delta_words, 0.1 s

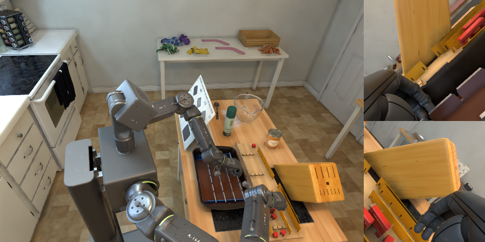R 384 831 475, 15 99 6, 92 -17 36, 13, tips 12 27 104, 20 52 105, 5 52 105, -8 33 55, -18 33 50. L 303 946 710, 29 96 2, -96 29 -6, 7, tips 12 -30 104, 20 -50 105, 5 -49 105, -8 -35 49, -19 -34 44. Base. Camera 1894, 2 64 77, 100 -3 0

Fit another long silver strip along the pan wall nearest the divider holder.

R right 0t500500499i501500500m500500500r500500500l500500499 L right 2 up 18 away 1 close 1t501498500i500501500m500500500r500501507l501501505 B500500500
